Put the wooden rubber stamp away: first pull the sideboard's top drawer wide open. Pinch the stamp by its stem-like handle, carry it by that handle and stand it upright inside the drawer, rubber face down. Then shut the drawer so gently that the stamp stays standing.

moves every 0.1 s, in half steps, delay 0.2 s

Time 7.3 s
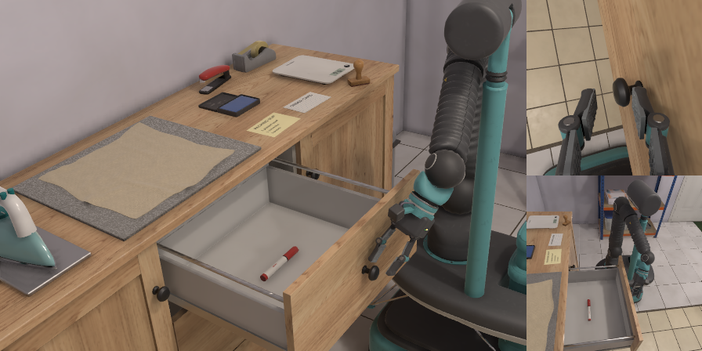C531 R546719523445580477434474570036e610640620

R492386486477486492500
R493390495475490493500
R498410522481500495500
R505434554489512496500
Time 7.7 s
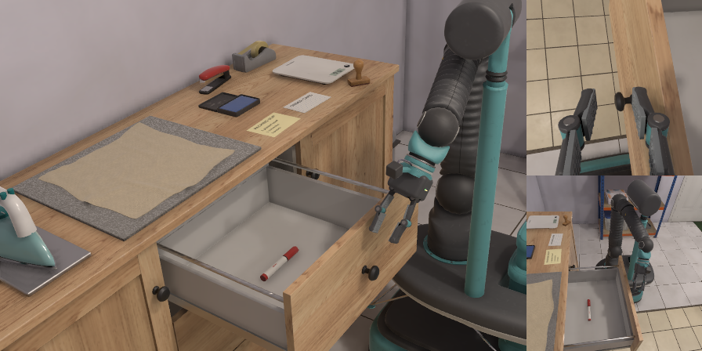C531 R546697521452579462427488567036e614640629

R509456587492524499500
R513470610496534499531
R514476624498538498500
R514478628500540498500
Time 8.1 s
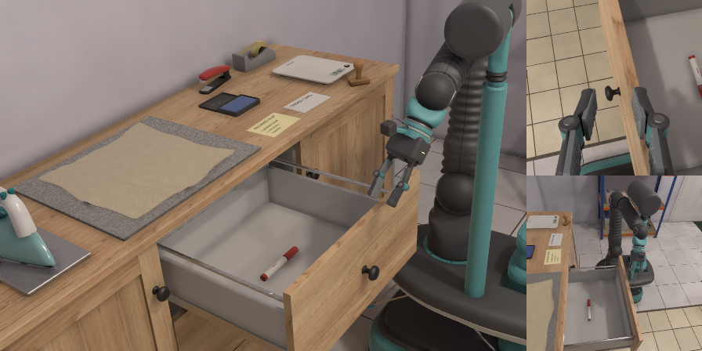C531 R546684531450576459433495574036e620642641

R514478628500540498500
R514478628500540498500
R513478630500540498500
R513478630500542498500
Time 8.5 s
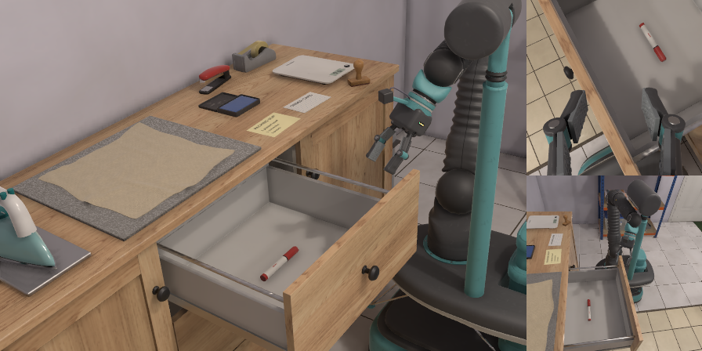C531 R550679561441577475458498591064e630647657

R514480628500542498500
R514482628500542498500
R513484630500540498500
R514488628500540498500
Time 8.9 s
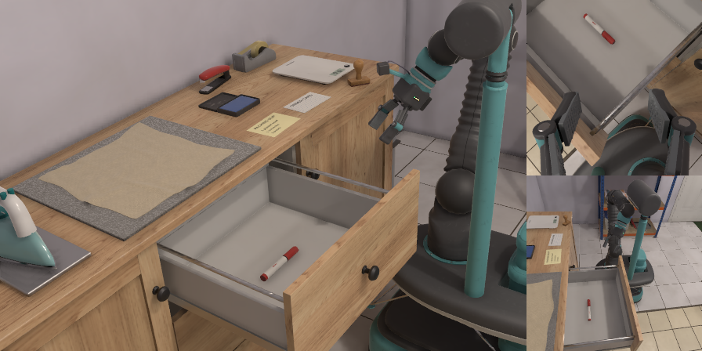C531 R553674588437577491486500599067e641654669

R514492616502538498500
R512494602502534498500
R510494591500530498500
R508496581500526498500
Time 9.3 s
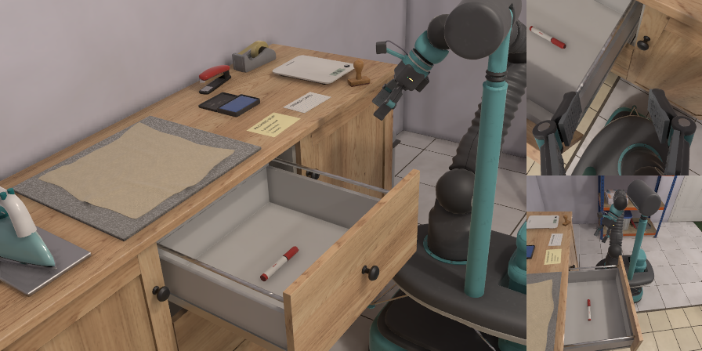C531 R556672613438578508512500599067e659661667

R505496572502522498500
R506496568502520498500
R507498566500520498500
R507498564500522500500
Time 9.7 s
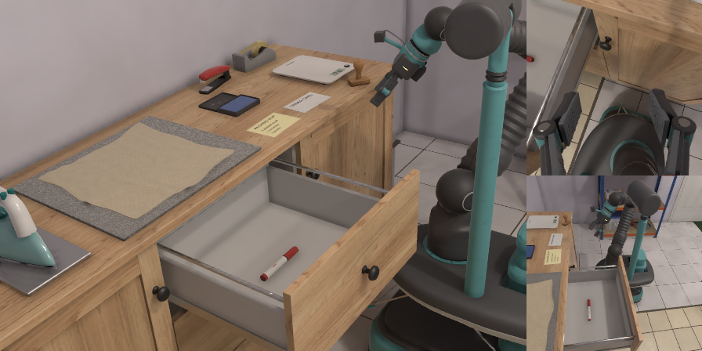C531 R558671630441579518529500596067e675664649

R507498564500522500500
R507498566500520500500
R507498566500520498500
R510498571502522498500
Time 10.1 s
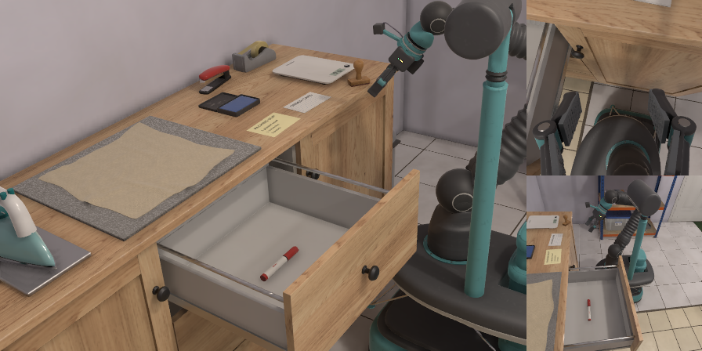C531 R559671643445579526543501590067e679665621

R509498573500522498500
R509498575500522500500
R511500587500528500500
R514500604500534498500
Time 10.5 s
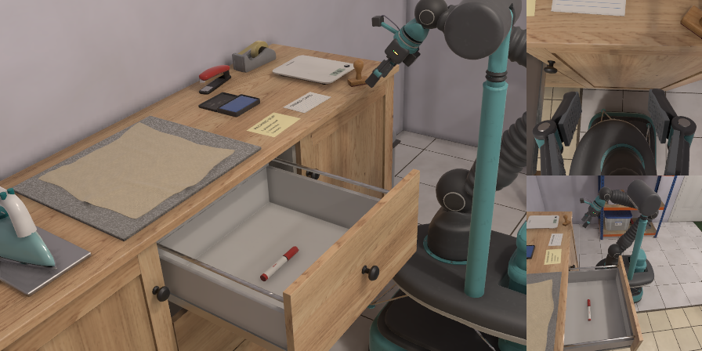C531 R561670658450580533556501583067e669662596

R513500608500534498500
R513500596500530498500
R511500573500522498500
R508500548500516498500
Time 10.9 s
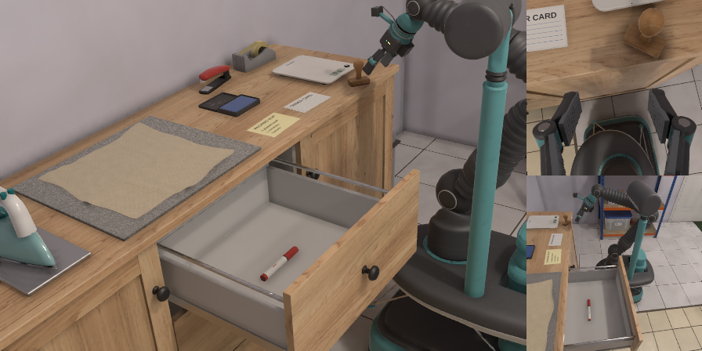C531 R564670679459581543573501568067e650656586

R503500527
R500500510502504500500
R500500502
hold
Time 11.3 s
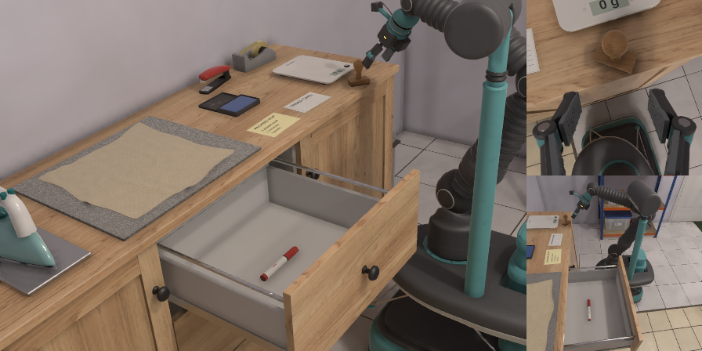C531 R565670688464581546579500561067e641652587

hold
R495504505
R489508514
R481516527
R475522536
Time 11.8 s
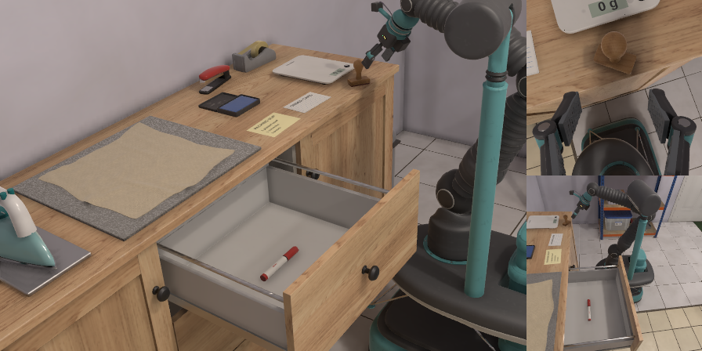C531 R565670688464581547580500561067e641652587

R472524542
R472524542500502500500
R473522538
R476520534
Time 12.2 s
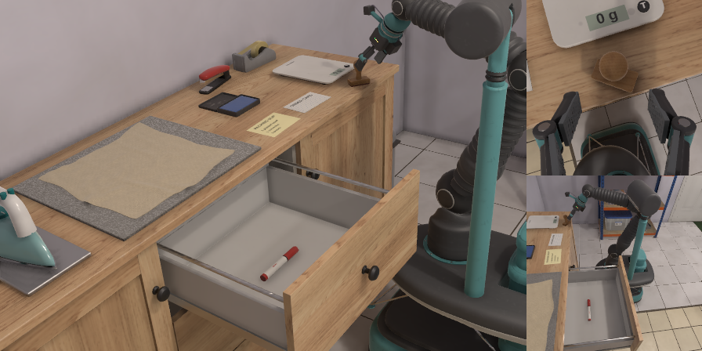C531 R560674695464581547580500561067e637649593

R481514525
R487510516
R495506507
R497502504
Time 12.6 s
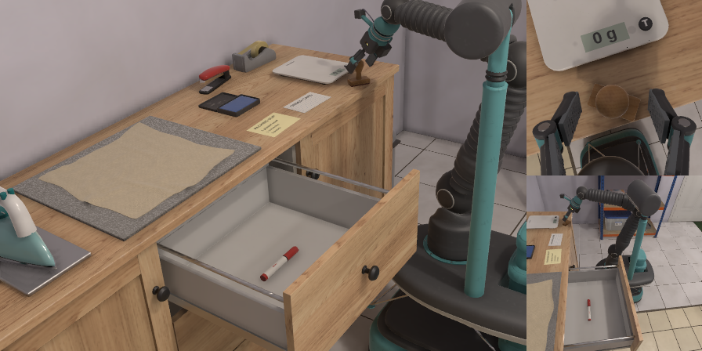C531 R555679702465581547580500560067e632646599

hold
R500500500
hold
R500500500500500500460
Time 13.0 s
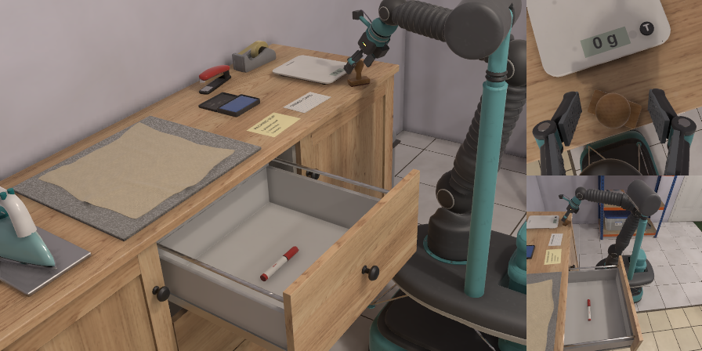C531 R554679703465581547580500560067e632645600

R500500500500500500460
R500500500500500500460
R500500500500500500460
R500500500500500500460
R500500500500500500469
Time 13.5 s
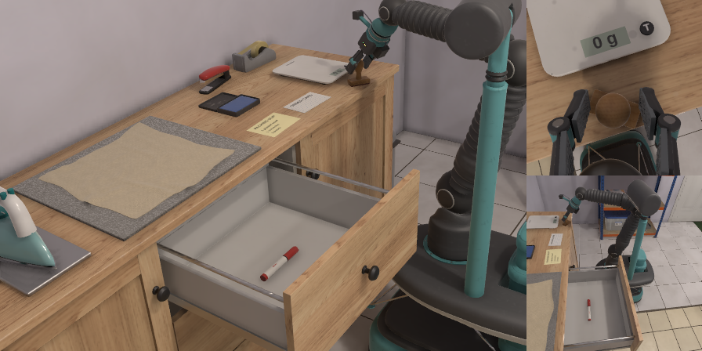C531 R554679703465581547580500560040e632645600

hold
hold
R500494498
R501486496
R497468491
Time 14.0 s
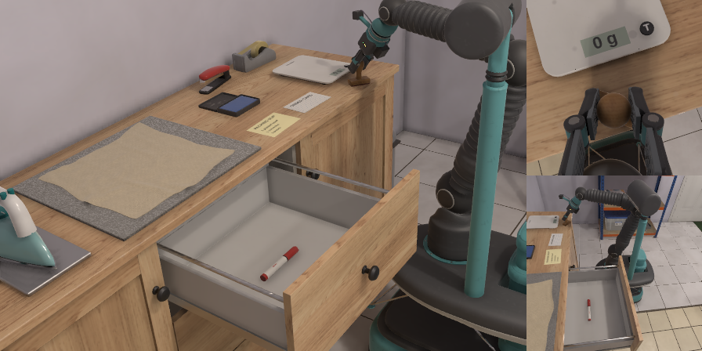C531 R554679703465581547580500560028e632645600

R495450485500498500500
R491440470500492500500
R486440451500486500500
R476454427500476500500
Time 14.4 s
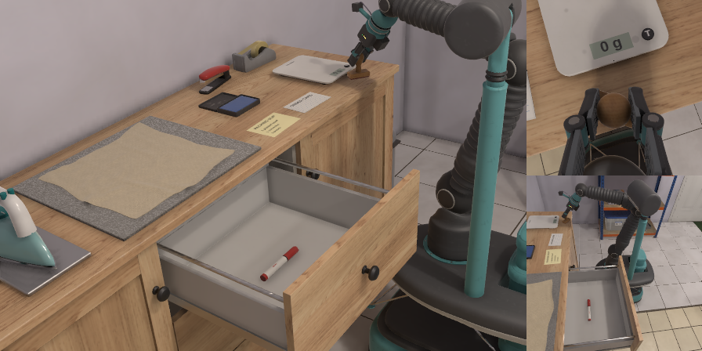C531 R553672701464581547579500561028e633646600

R469476401500464500500
R464492382500456500500
R462502373498452500500
R460506371498450500500
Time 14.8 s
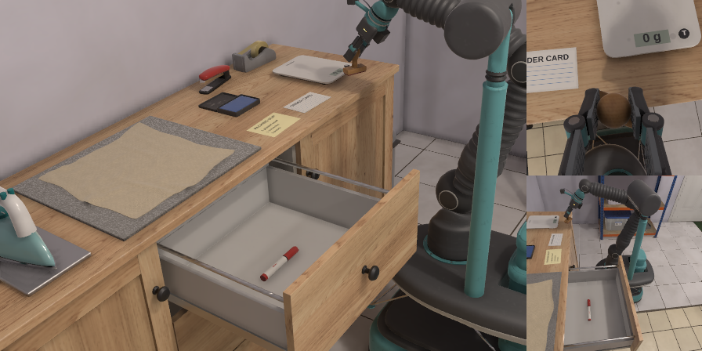C531 R548663684456581539566499575028e640647599

R462504369498450502500
R462504369498452502500
R462506369498452500500
R460506369498452500500
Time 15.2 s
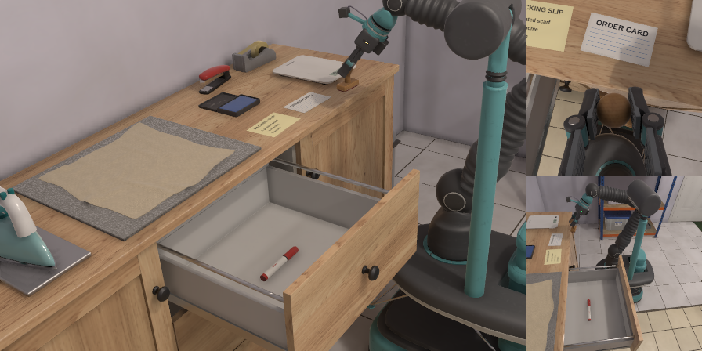C531 R540664656445581522536499593028e653651605

R460504369498452500500
R462504369498454500500
R462504369496456499500
R462504369496456501500
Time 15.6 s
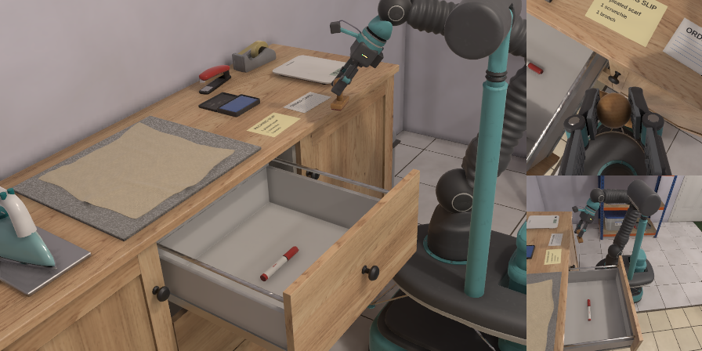C531 R532665629441581503504499600028e657651622

R460506369498456502500
R462506369498456500500
R462508369498458500500
R464516372498458500500
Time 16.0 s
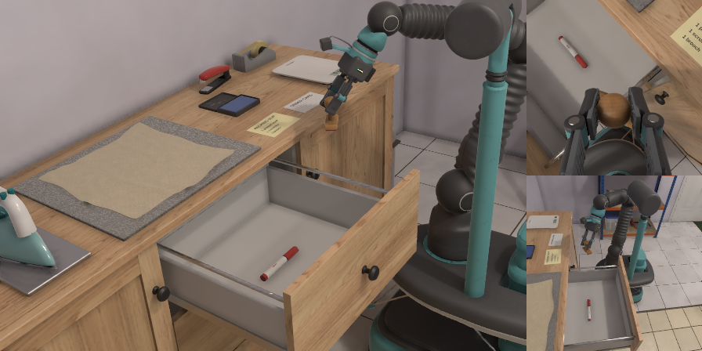C531 R524665602443581485473499596028e648647634

R464530374498460500500
R464548380498462502500
R469566389498464502500
R474586406498470500500
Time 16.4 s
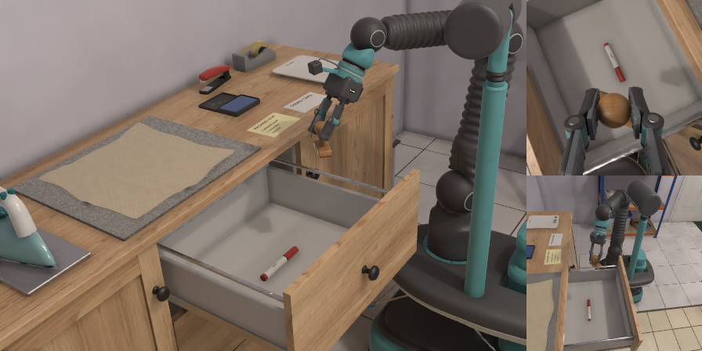C531 R517670575451581469447500585028e633643635

R479606425498476500500
R484618442498482500500
R487624457500488500500
R490624466500490500500
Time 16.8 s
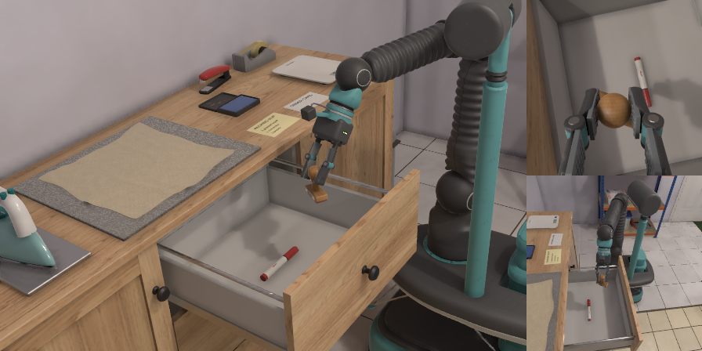C531 R512689557458581459431500572028e620641630

R491616472500492502500
R493602481500494500500
R496588487500496500500
R497578493
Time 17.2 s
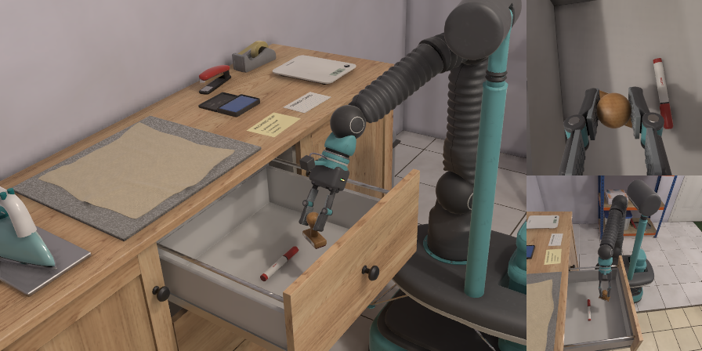C531 R510714549460581457426500567028e612640626

R499570496
R500558498
R500540500
R500522502
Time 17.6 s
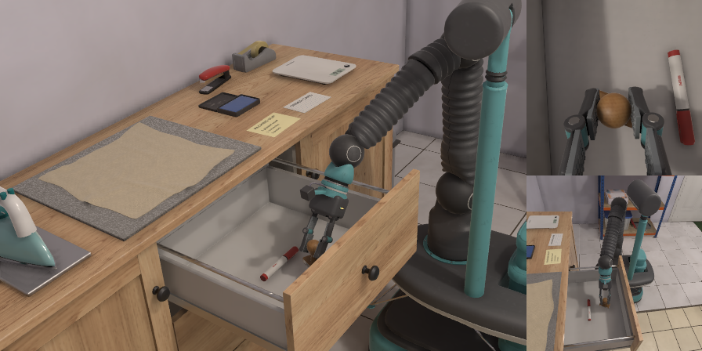C531 R509730548461581456425500566028e606641621

hold
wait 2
R500502500
R500506500
R500508500
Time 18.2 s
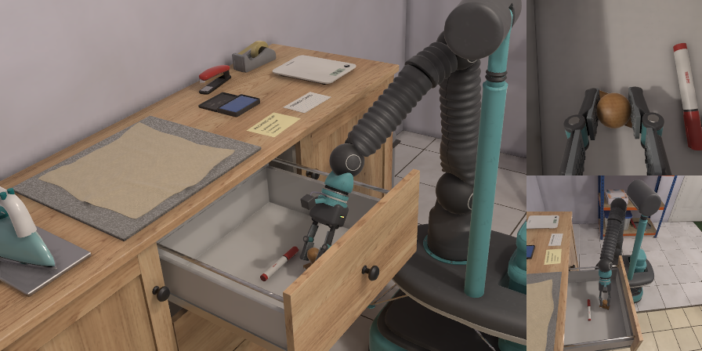C531 R509734548461581456425500566028e603641620

R500510500
R502510500
R502510500
R500500500
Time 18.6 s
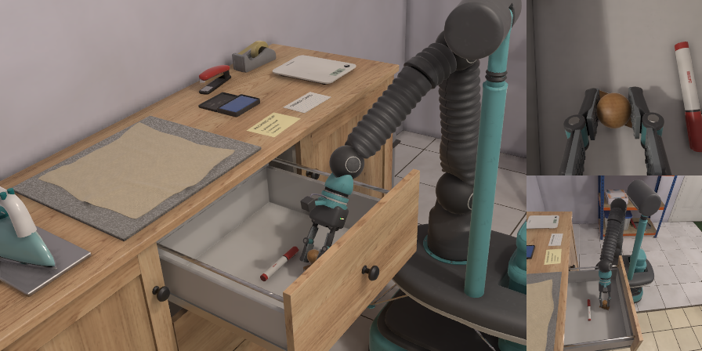C531 R509735548461581456425500566028e602641619

hold
hold
hold
hold
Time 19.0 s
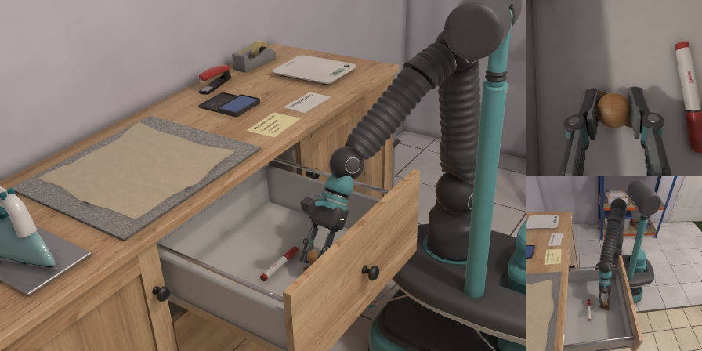C531 R509736548461581456425500566028e602641619

hold
R502500500500498500531
hold
hold
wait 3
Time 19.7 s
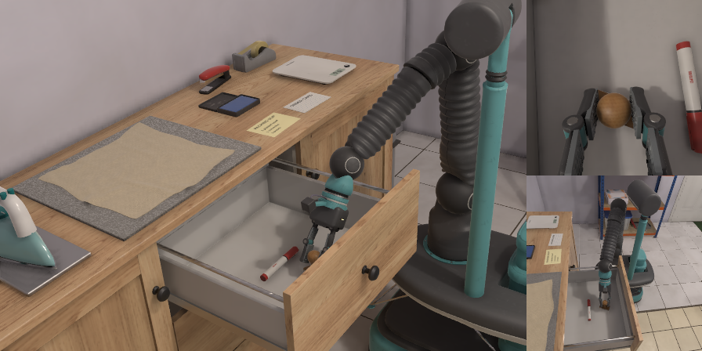C531 R509736548461581456425500566036e602641619

R500496500
R502488502
R505474505
R507452507498502500500
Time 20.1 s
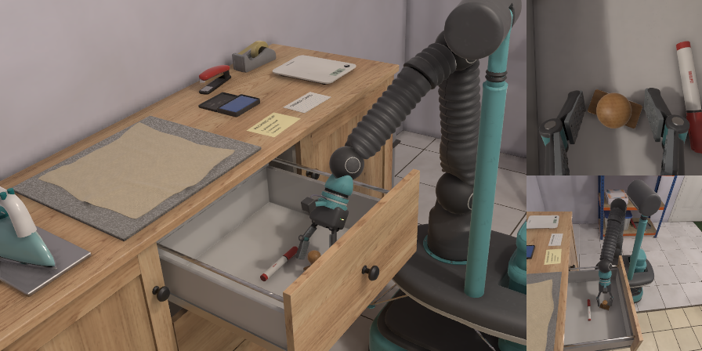C531 R509735548461581456425500566059e602641619

R506432509498506500500
R505416507496512497500
R502402500495520495500
R497388495491526492500
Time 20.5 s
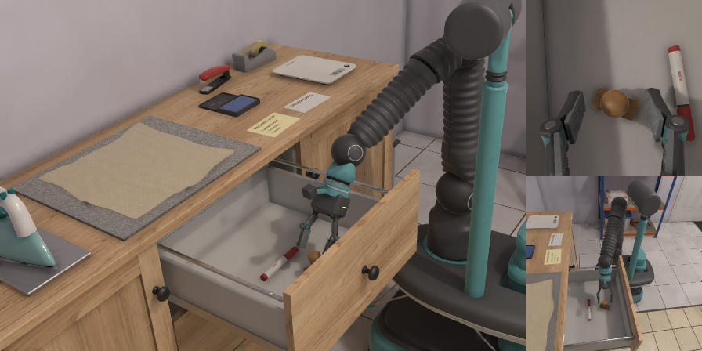C531 R510726549461581456426500567059e608640623

R497386491487532492500
R505396483484540489500
R517414473482544485500
R527438464481546482500
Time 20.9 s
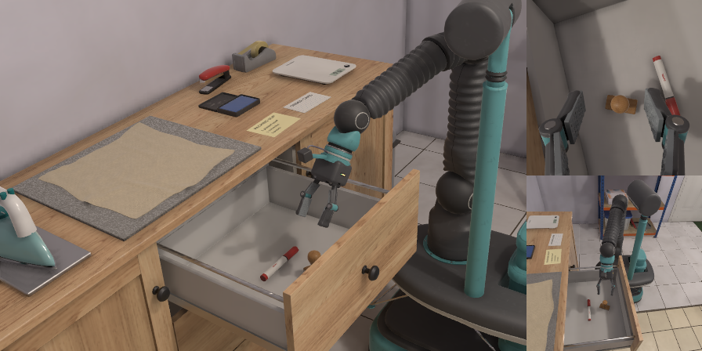C531 R510704549457580458439508579059e614640627

R536458460477546480500
R541476454475546479500
R545486451475546479500
R548498450476546477500
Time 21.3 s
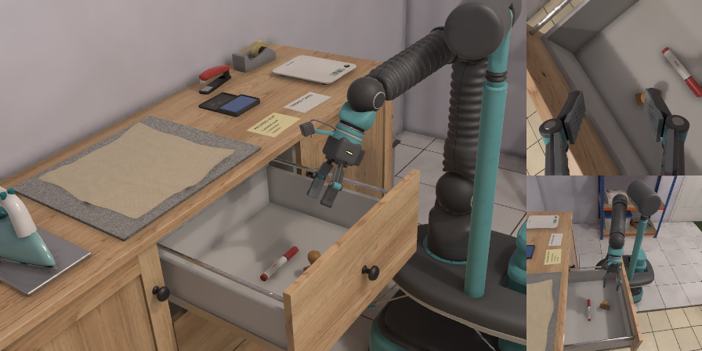C531 R516689542454580462470526592059e615640628

R550502450476544477500
R550504450476544477500
R550504450476544477500
R547506452477542480500
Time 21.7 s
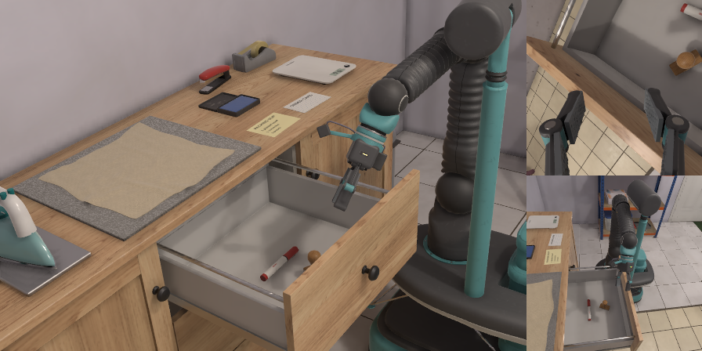C531 R526688531454581464506544590059e614640627

R544510459479540482500
R538522470486534485500
R531542483495526491500
R526568503506520499500
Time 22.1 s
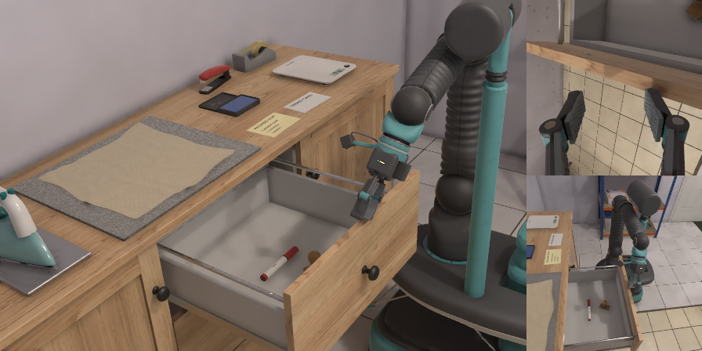C531 R536689521454582465539554574059e612640625

R521588518515514505500
R518598526521512508500
R514596525523510508500
R509580518517508505500
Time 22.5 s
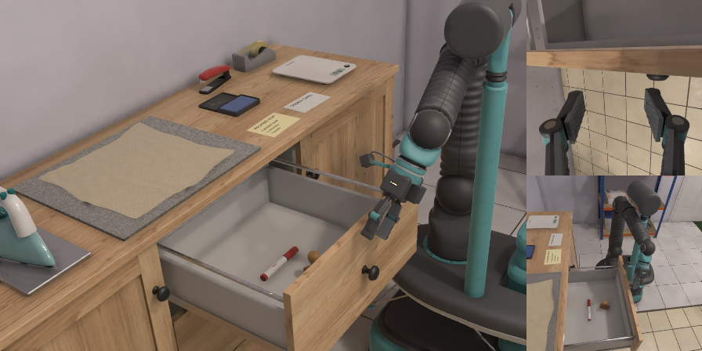C531 R541703521451583475552551569059e611640622

R501564508512506502500
R492552501506504501500
R487544496
R487532496
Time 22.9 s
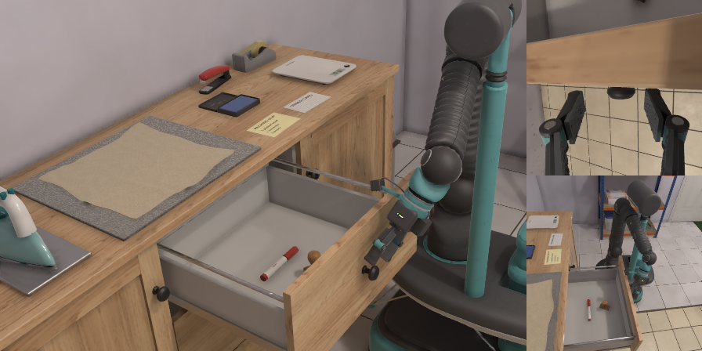C531 R543720525446583489554545571059e609641616

R489522496
R494510497
hold
hold
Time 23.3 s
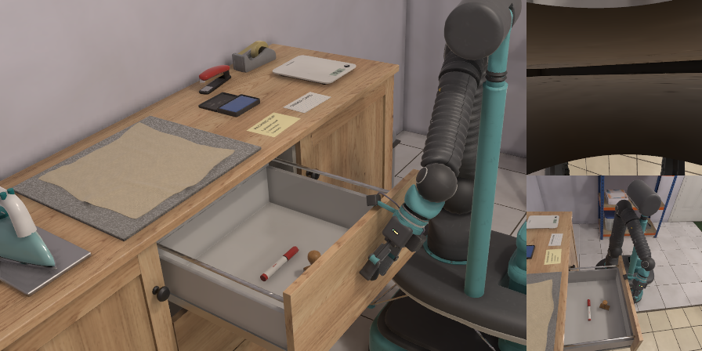C531 R541727524446583490554544571059e606641612

hold
R500500500500500500460
R500500500500500500460
R500500500500500500460
R500498500500500500460
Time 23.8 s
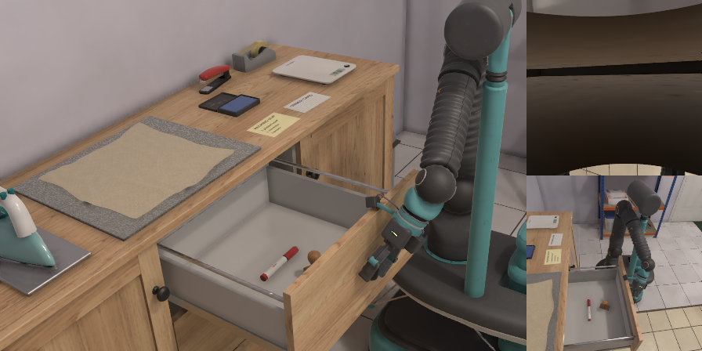C531 R540728524446583490554544571059e606641611

R500498500500500500460
R500498500
hold
R498498502
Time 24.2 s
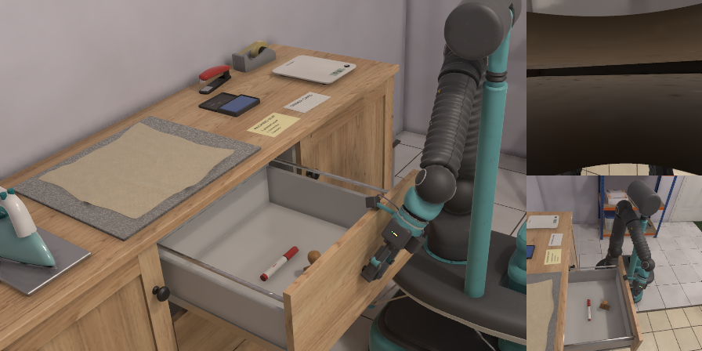C531 R540728524446583490555544571033e606641611

R493498505502500502500
R483498513
R472498521502502502500
R458498533503502505500
R446498539505504507500
R437498548507506507500
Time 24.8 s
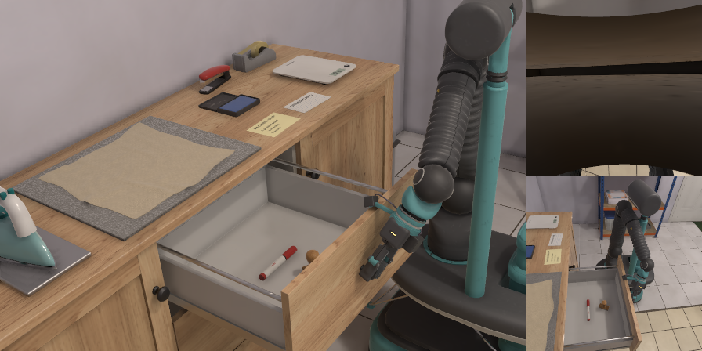C531 R539728525446583490554544572033e606641612

R430498552507506507500
R427498556506506509500
R425498558506506509500
R425498558506506509500
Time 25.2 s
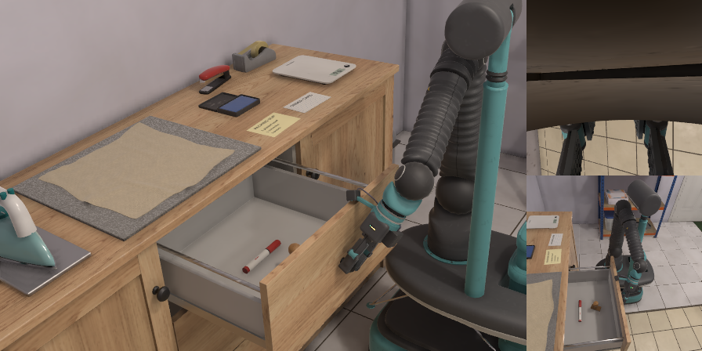C531 R528728533443582494554543572033e605641613

R425498558505504507500
R427498556505504507500
R425498558507506507500
R425498558505504507500
